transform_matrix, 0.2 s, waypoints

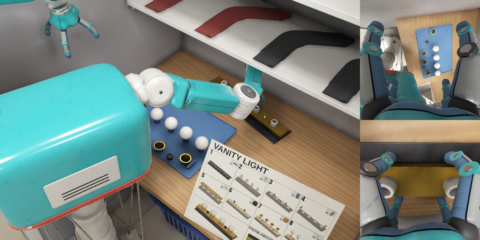R 121 -776 33, 0 0 -100, 80 -60 0, 97, tips 0 -55 123, 55 0 123, 0 55 123, -55 0 123. L 272 -140 510, 32 -19 -93, 78 -50 37, 126, tips 0 73 123, 73 0 123, 0 -73 123, -73 0 123. Base. Camera -698 70 1157, 58 -36 -73, -51 -86 2
right matrix: 0.596 0.803 -0.004 0.121 0.803 -0.596 -0.001 -0.776 -0.003 -0.003 -1.000 0.033; gripper: 0.097; thumb: 0.000 -0.055 0.123; index: 0.055 0.000 0.123; middle: 0.000 0.055 0.123; ring: -0.055 0.000 0.123
left matrix: 0.536 0.781 0.321 0.272 0.844 -0.503 -0.186 -0.140 0.016 0.371 -0.929 0.510; gripper: 0.126; thumb: 0.000 0.073 0.123; index: 0.073 0.000 0.123; middle: 0.000 -0.073 0.123; ring: -0.073 0.000 0.123
base: 0.000 0.000 0.000

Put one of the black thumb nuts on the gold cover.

right matrix: 0.596 0.803 -0.004 0.121 0.803 -0.596 -0.001 -0.776 -0.003 -0.002 -1.000 0.038; gripper: 0.096; thumb: 0.000 -0.056 0.123; index: 0.056 0.000 0.123; middle: 0.000 0.054 0.123; ring: -0.056 0.000 0.123
left matrix: 0.536 0.781 0.319 0.272 0.844 -0.503 -0.187 -0.140 0.015 0.370 -0.929 0.510
